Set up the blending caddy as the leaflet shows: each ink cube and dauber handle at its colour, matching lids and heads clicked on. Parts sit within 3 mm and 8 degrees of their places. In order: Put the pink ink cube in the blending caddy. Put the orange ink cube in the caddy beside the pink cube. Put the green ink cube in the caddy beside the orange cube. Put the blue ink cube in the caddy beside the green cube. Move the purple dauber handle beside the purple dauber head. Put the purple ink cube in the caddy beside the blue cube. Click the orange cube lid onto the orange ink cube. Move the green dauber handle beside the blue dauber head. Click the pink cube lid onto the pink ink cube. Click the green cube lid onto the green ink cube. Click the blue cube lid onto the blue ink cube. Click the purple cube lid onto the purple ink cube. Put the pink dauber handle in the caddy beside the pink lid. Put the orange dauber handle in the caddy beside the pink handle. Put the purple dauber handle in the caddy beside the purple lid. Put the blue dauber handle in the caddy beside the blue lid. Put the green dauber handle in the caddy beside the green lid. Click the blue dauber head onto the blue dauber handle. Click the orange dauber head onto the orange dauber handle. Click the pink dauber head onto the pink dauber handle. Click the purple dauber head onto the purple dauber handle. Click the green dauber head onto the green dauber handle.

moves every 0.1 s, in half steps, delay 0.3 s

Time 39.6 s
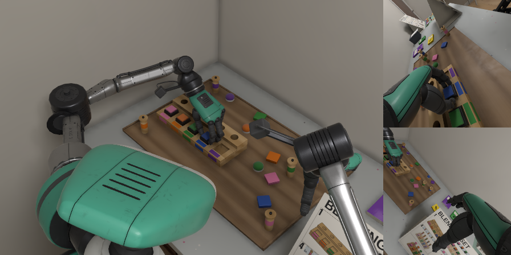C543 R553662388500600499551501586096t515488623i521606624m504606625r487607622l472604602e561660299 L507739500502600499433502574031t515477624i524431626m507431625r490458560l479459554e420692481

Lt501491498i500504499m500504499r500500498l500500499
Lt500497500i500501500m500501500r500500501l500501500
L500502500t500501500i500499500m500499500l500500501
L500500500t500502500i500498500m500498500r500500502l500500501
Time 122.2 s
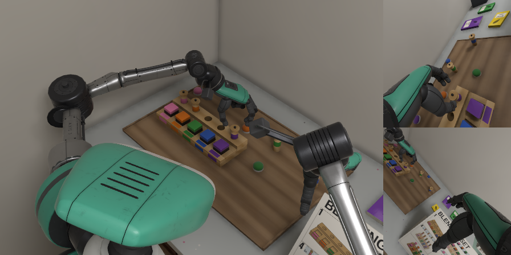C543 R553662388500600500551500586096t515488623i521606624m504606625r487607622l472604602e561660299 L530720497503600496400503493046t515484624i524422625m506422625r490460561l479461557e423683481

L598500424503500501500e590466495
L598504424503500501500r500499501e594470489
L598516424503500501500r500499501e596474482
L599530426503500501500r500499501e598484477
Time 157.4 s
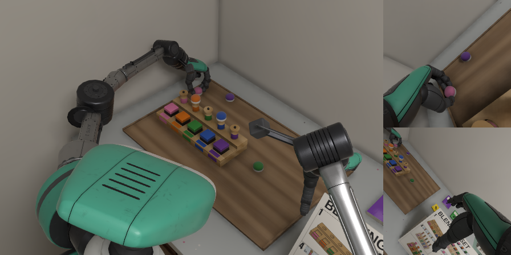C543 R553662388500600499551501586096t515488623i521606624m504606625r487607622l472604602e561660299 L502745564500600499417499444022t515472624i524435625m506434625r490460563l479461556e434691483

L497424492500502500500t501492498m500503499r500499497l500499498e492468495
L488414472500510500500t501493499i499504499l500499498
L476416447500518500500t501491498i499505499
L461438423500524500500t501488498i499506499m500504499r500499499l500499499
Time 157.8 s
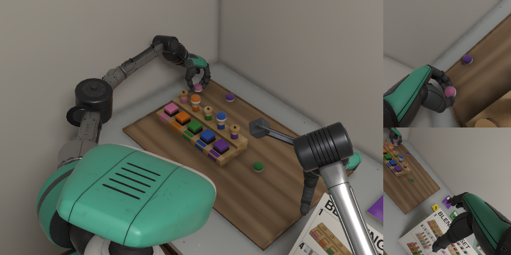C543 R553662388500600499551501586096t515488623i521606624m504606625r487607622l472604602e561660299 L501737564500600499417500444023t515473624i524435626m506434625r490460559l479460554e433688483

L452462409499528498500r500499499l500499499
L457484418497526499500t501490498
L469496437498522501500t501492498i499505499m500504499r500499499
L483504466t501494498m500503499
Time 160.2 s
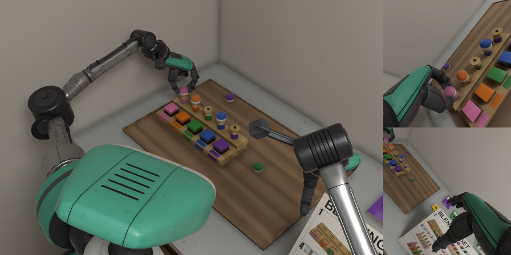C543 R553662388500600500551500586096t515488623i521606624m504606625r487607622l472604602e561660299 L490726541502600499405502468021t514472624i523435625m506435624r490457556l478458551e408691477

hold
Lt504472490i498515495m500513495
L497522503t503479494i498511497m500509497
L497504503t501493498i499504499m500503499
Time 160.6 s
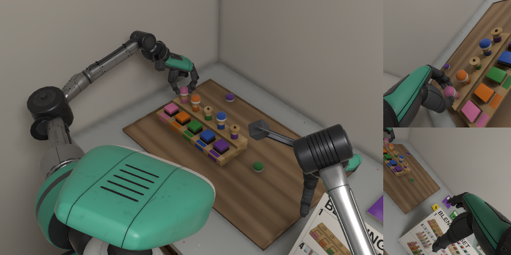C543 R553662387500600500551500586096t515488623i521606624m504606625r487607622l472604602e561660299 L490726540503600499405502468021t514471624i524436625m506435624r490457556l478458551e408691477

L499486503t500499500i499500500m500501500
L501484502i500501500m500501500
L500488500i500501500
Lt501495499i499503499m501500500r500503510l501503508
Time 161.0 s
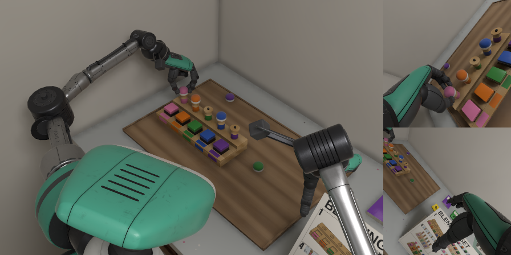C543 R553662388500600499552501586096t515488623i521606624m504606625r487607622l472604602e561660299 L490725541501600498405500468024t514473624i524435626m506434624r490457556l478458551e408691477

Lt502490498i499505498m501502499r500503508l501502506
Lt502487497i499506498m500504499r500501503l501501502
Lt502485496i499507498m500506498r500500497
Lt502485496i499508498
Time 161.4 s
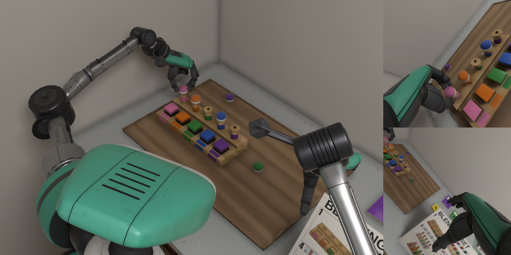C543 R553662388500600500551500586096t515488623i521606624m504606625r487607622l472604602e561660299 L490724541501600498405501468024t514473624i524435625m506433625r490460563l479461557e408691477

Lt502486497r500500498l500500498
L500504500t501494499i499504499m500503499r500499500l500500499
L500512500t500501500i499500500m499500500r500500501l500500501
L500512500t500501500i500499500m500499500
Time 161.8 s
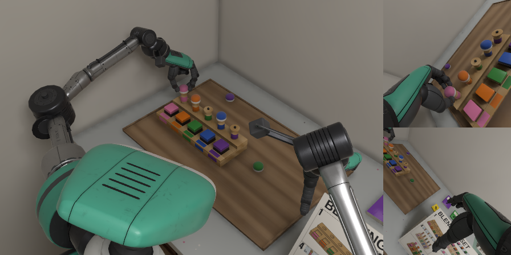C543 R553662388500600499551501586096t515488623i521606624m504606625r487607622l472604602e561660299 L490724541501600498405501468023t514472624i525435625m506434625r490460560l479460554e408691477

Lt500501500i500498500m500498500r500500501
L499498498t500502500i500497500m500497500
L497494499t500503500i500496500m500496500
L498486501t500505500i500495500m500495500r500500502l500500502
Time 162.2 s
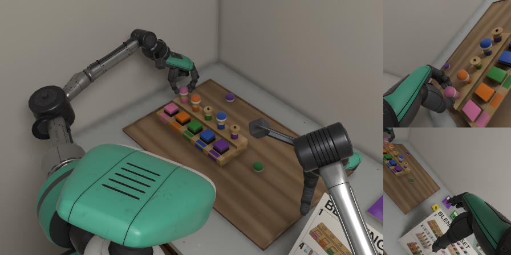C543 R553662388500600499551501586096t515488623i521606624m504606625r487607622l472604602e561660299 L490726541501600498405501468026t514474624i524434625m506432625r490460561l478460555e408691477

L500476500t501504500m500497500l501501502
L502466499r500500502l501501503
L505460502r500500502l500500502
L525468510500494500500r500500502l500500502e526480508
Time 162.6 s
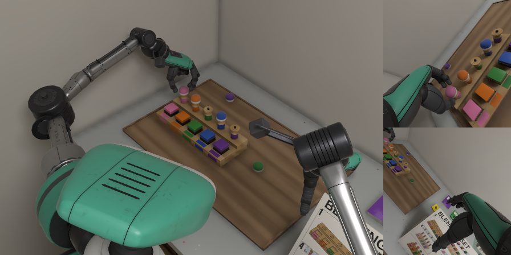C543 R553662388500600499551501586096t515488623i521606624m504606625r487607622l472604602e561660299 L490723541501600498405501468035t514478624i524428625m506427625r490459563l479460557e408691477

Re499500498 L552484520502490499500e543470512
L579502531502484499500r500500501
L599518539503480497500
L611538543503478497500
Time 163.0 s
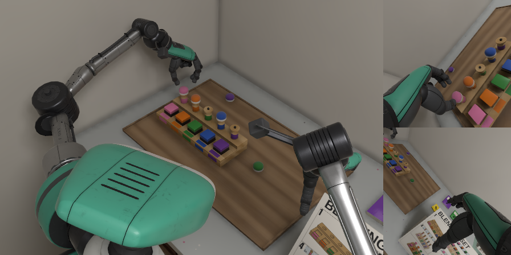C543 R553662388500600500551500586096t515488623i521606624m504606625r487607622l472604602e561660299 L495717543502600498407501465037t515479624i524428625m506427625r490459565l479461559e414686479

L611558543505478496500
L596568535506480498500
L572572527504484499500i499500500
L543560519504490499500e551518499
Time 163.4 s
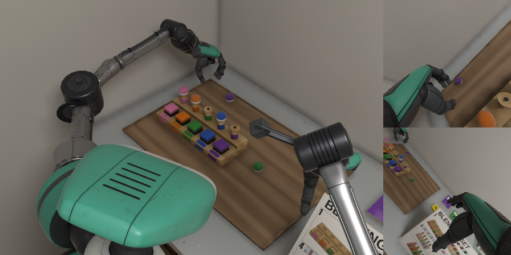C543 R553662388500600499551501586096t515488623i521606624m504606625r487607622l472604602e561660299 L517724551503600500413503451037t515479624i524428625m506427625r490459566l479461559e434683482

L518542508e521510499
L503522501
hold
hold
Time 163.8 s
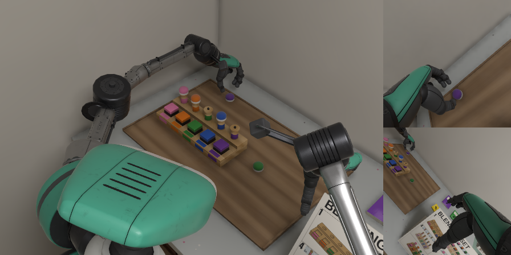C543 R553662388500600499551501586096t515488623i521606624m504606625r487607622l472604602e561660299 L528736555504600501417504445037t515479624i523428625m506427625r490459566l479461559e446687482

hold
hold
L500502500t500499500i500501500
L502520499m500501500
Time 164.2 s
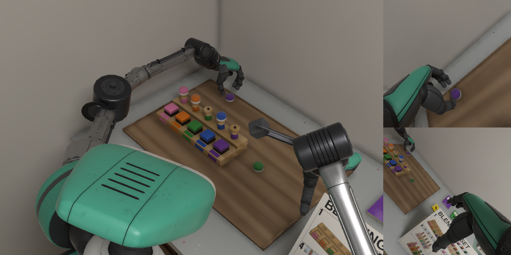C543 R553662388500600499551501586096t515488623i521606624m504606625r487607622l472604602e561660299 L528738555504600502417504444037t515479624i523428625m506427625r490459566l479461559e446687482

L504538499
L504538499
L502522499
L500508500
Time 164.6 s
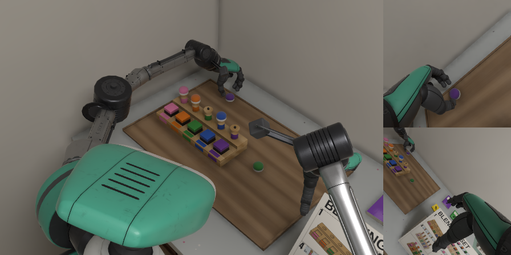C543 R553662388500600499551501586096t515488623i521606624m504606625r487607622l472604602e561660299 L528742555504600502417504445035t515479624i523428625m506428625r490459566l479461559e446689482

hold
hold
hold
Lt500497500i500503500m500502500
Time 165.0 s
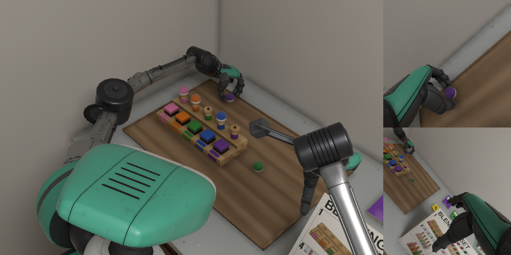C543 R553662388500600499551501586096t515488623i521606624m504606625r487607622l472604602e561660299 L528745555504600502417504445035t515479624i523428625m506428625r490459566l479461559e447690482

Lt500495500i500505500m500504500
L500500500t500495500i500505500m500504500
Lt500495500i500504500m500504500
Lt500494499
Lt502481494i499509497m500508497r500500498l500500498
Lt503469488i498515495m500513494r500500497l501500497
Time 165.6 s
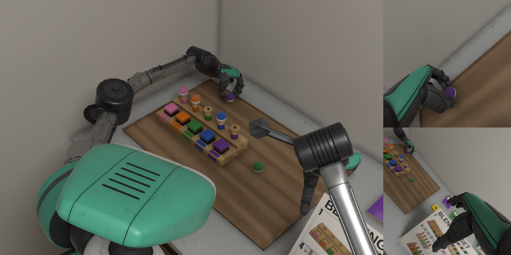C543 R553662388500600499551501586096t515488623i521606624m504606625r487607622l472604602e561660299 L528745555504600502417504444027t515474625i523433625m506432625r490459566l479461559e447690482

Lt503474490i498514495m500512495
Lt502476492r500500497l501499497
Lt502478493i498513496r500500497
L498498501t501480494i499512497m499510497l500500498
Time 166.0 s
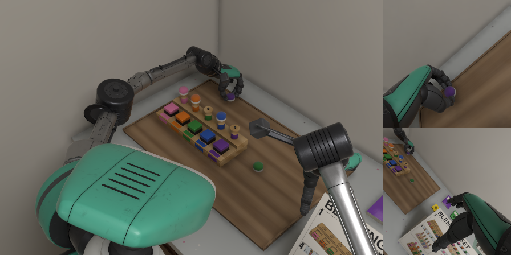C543 R553662388500600499551501586096t515488623i521606624m504606625r487607622l472604602e561660299 L528745555504600502417504445022t515471624i523434625m506433624r490459563l479461557e447690482

L498486501t501482494i499510497m499508497r500500497l500500498
L499470498t501485496i499508498m500507498l500500498
L502444487500502500500t501487496i499507498m500506498r500499497l500499498
L501424472500506500500t501488497l500499498
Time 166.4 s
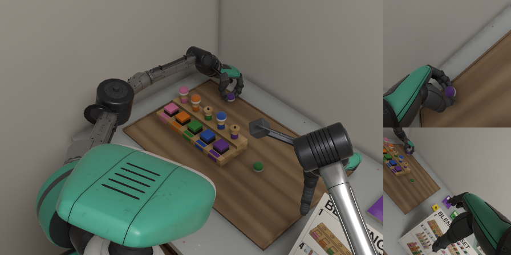C543 R553662388500600499551501586096t515488623i521606624m504606625r487607622l472604602e561660299 L528745555504600502417504445022t515471624i524435625m506434625r490460560l479460555e447690482

L500410441499516498500t501489497i499506498m500505498e451458499
L500408411499524498500r499499499l500499499
L500416387500530500500t501488497r499499499
L501430379500534500500t501486496i499507498m500506498
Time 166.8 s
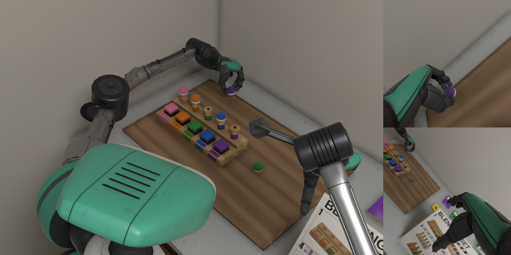C543 R553662388500600499551501586096t515488623i521606624m504606625r487607622l472604602e561660299 L528732551504600502415505447023t515472624i524435625m506434625r490459557l479459552e441684482

L500458377498534501500t501484496i499508498m500507498r500499499
L500484377498534501500
L499508379497534499500i498509498e459508493
L500524387497532499500
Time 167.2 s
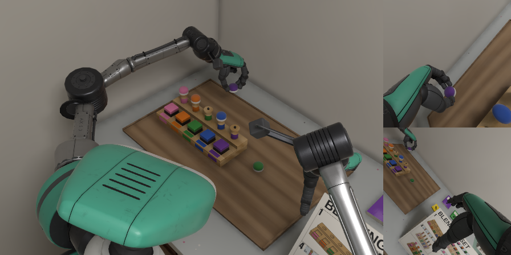C543 R553662388500600499551501586096t515488623i521606624m504606625r487607622l472604602e561660299 L528716528506600502406506467023t515472624i524435625m506434625r490458556l478459551e427681481

L498530413498524501500t501486496i498508498
L499528443496516501500t501487496m500506498
L501516472t501488497i499507498
L501506491t501489497m500505498
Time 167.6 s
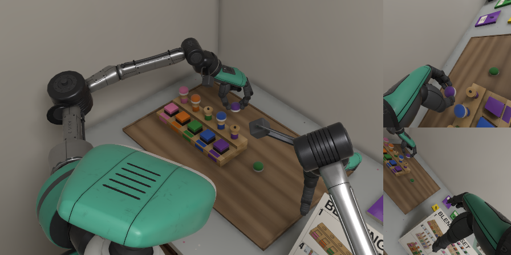C543 R553662388500600499551501586096t515488623i521606624m504606625r487607622l472604602e561660299 L527718504506600501401506488023t515472624i524435625m506434625r490457556l478459551e419683480

Li499506498
hold
L499502498
L499508498t501486496i499507498m500506498
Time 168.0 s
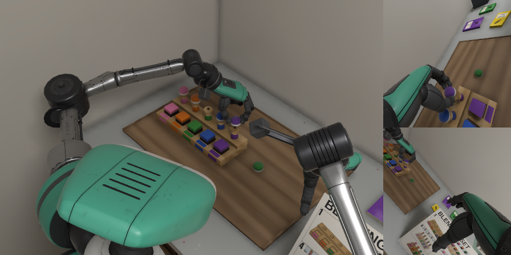C543 R553662388500600499551501586096t515488623i521606624m504606625r487607622l472604602e561660299 L527721499506600500400506493023t515472624i523435625m506434625r490457556l478459551e419684480

L497516499503500501500t501485496i499508498
L497522499t502484496m500507498
L499522498
L500514500
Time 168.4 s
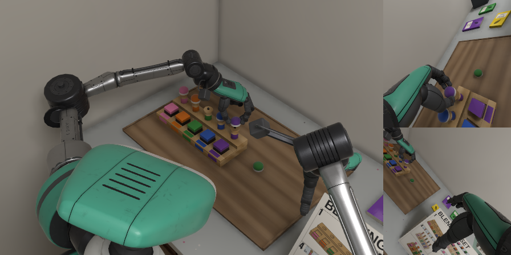C543 R553662388500600499551501586096t515488623i521606624m504606625r487607622l472604602e561660299 L527722499505600499400505493023t515472624i523435625m506434625r490457556l478459551e418685480

Lt501486496
hold
Lt501487496i499507498m500506498
L498506501t501484495i499509497m500507497
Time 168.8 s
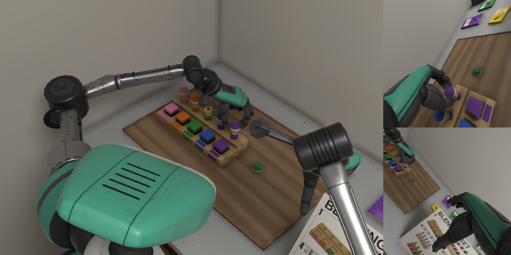C543 R553662388500600499551501586096t515488623i521606624m504606625r487607622l472604602e561660299 L527726499505600501400505493023t516472624i524434625m506434625r490457556l478459551e418685480

L498512501t502474491i498514496m499512495
L500518500t503467486i498517494m499516493
L500522500t504465485i497518494m499516493
L498528501
hold
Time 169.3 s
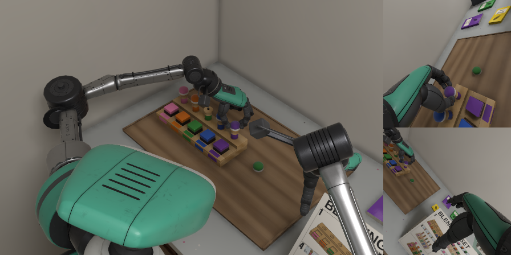C543 R553662388500600500551501586096t515488623i521606624m504606625r487607622l472604602e561660299 L527726499506600501400506493022t515471624i524435625m506434624r490457556l478459551e418686480

hold
Lt504468486i498517494m500515494
Lt503469488i498516495m500514495
L501522502t503473490i499514496m500512496
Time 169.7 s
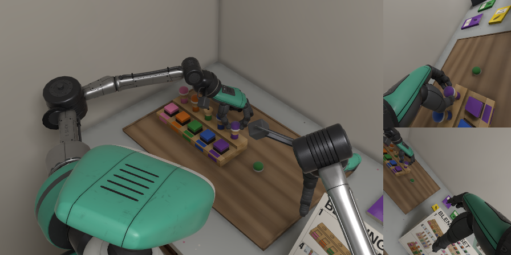C543 R553662388500600500551500586096t515488623i521606624m504606625r487607622l472604602e561660299 L527726499506600501400506493021t515471624i523435625m505434624r490457556l478459551e418686480

L499504503t502478493i499511497m501510497
L499488503t502482495i499509498m501508498
L501486502t501485496i498508498m500507498
Lt501488497i499506498m500506498
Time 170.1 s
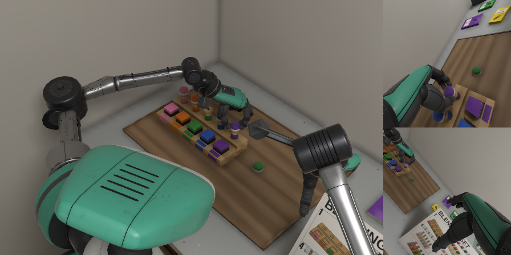C543 R553662388500600500551500586096t515488623i521606624m504606625r487607622l472604602e561660299 L527726499506600501400506493021t515471624i524435625m505434624r490457556l478459551e418686480

L499494498t501490497i499505498m500504498
Lt501491498i499504499m500504499
L500498500i499505499
Lt501486496i499507498m500506498
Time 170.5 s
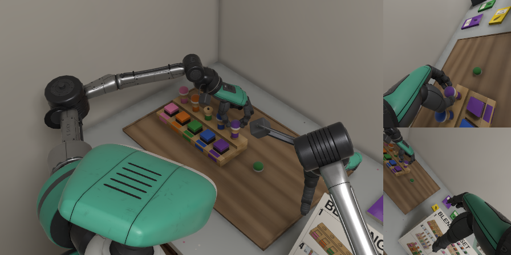C543 R553662388500600499551501586096t515488623i521606624m504606625r487607622l472604602e561660299 L527725499505600500400505493023t515472624i524435625m506433625r490457556l478459551e418686480

hold
L500504500t500493498i499503499m500503499
L500512500t500501500i500499500m500499500
L500512500i500499500
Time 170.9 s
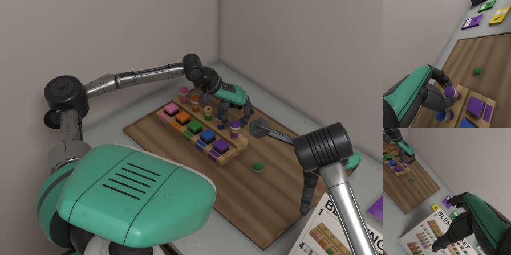C543 R553662388500600499551501586096t515488623i521606624m504606625r487607622l472604602e561660299 L527724499505600500400505493023t515472624i524434625m506433625r490457556l478459551e418685480

Lt500502500i500498500m500498500
L498498501t500502500i500497500m500498500
L497496499t500503500i500496500m500496500
L497486499t500509500i500491500m500491500r500502503l500501503
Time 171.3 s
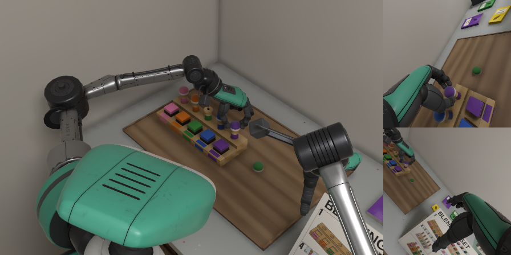C543 R553662388500600499551501586096t515488623i521606624m504606625r487607622l472604602e561660299 L527726499505600500400505493026t515473624i524433625m506432625r490457556l478459551e418686480

L500476500t500511500i500490500m500491500r500502506
L502470499r500502506l501503504
L502472495r500500502l501501504
L516482479r500500502l501501504e513482500
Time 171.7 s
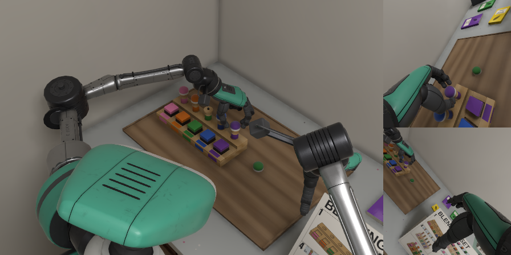C543 R553662388500600499551501586096t515488623i521606624m504606625r487607622l472604602e561660299 L526724499505600500400505493038t515479624i524426625m506425625r490459558l478459553e418685480

L533498456499500503500r500500502
L552522432498500505500r500501503
L566548417498500507500r500500502l500500502
L562564420500500506500r500500502
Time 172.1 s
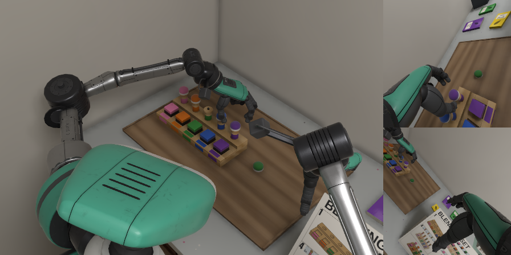C543 R553662388500600499551501586096t515488623i521606624m504606625r487607622l472604602e561660299 L529720496505600500400505493050t515486624i524421625m506421625r490460562l479461558e421682480

L548570438499500504500e555492504
L527562463e537496502
L511542483
L501524496
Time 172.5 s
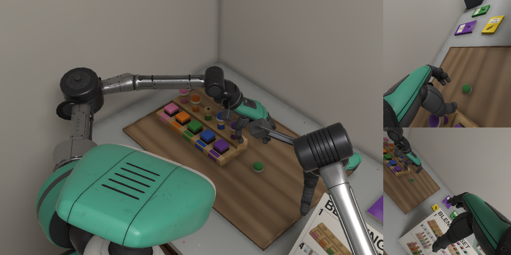C543 R553662388500600499551501586096t515488623i521606624m504606625r487607622l472604602e561660299 L541730480500600500400500493050t515486624i524421625m506421625r490460565l479461560e433680481

hold
L500502500
hold
Lt500499500
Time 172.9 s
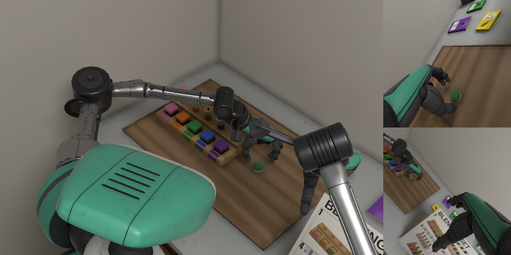C543 R553662388500600499551501586096t515488623i521606624m504606625r487607622l472604602e561660299 L543738477500600499400500493050t515486624i524421625m506421625r490460566l479461560e435680482

L498512501t500494500i500506500m500506500
L496534501t500488500i500512500m500511500
L496540499t500488500i500512500m500512500
L498528501t500496500i500504500m500503500
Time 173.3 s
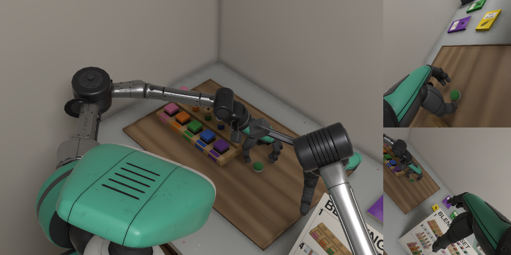C543 R553662388500600499551501586096t515488623i521606624m504606625r487607622l472604602e561660299 L543738477500600499400500493050t515486624i524421625m506421625r490460566l479461560e435681482

L500512500t501489498i499505499m500505498r500500499l500500499
L500504500501500502500t499500500i500502500m500503500r500500501l501500500
Lt500498500i500503500
Lt501489497i499506498m500505498r500500499l500500499
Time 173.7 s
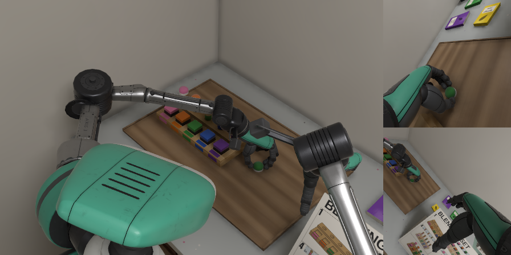C543 R553662388500600499551501586096t515488623i521606624m504606625r487607622l472604602e561660299 L543745477500600499400500493028t515475624i524432625m506431625r490460566l479461560e435683482

Lt503472490i498512496m500511495r500500497l500500497
Lt504465485i498515495m500515493
Lt503469487m500514494r500500497l501499497
Lt503470488i498515495m499515494r500500497
